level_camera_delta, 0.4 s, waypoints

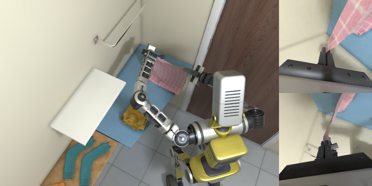R 290 1287 926, -70 28 66, -43 56 -70, 2. L 48 1288 1077, -9 64 76, -38 68 -62, 2. Base. Camera 1554, 0 86 50, 100 0 0

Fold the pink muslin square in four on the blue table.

R520530530507500496499 L520530530497500502498 B500500500
